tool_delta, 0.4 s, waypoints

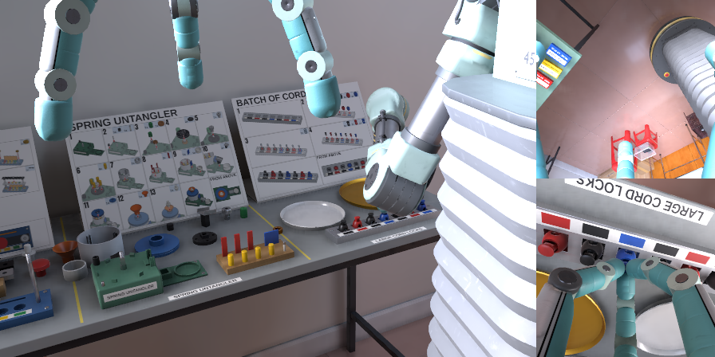R 253 501 1142, 0 100 1, -98 0 -17, 3, tips 0 -10 147, 8 5 146, -8 5 146. L -49 57 315, 0 100 0, -15 0 99, 142, tips 0 82 147, 71 -41 147, -71 -41 147. Base. Camera 553, -2 34 94, 100 5 0

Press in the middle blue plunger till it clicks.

R502500509500500500497t500503499i498499498m502499498 L500499500 B500500500
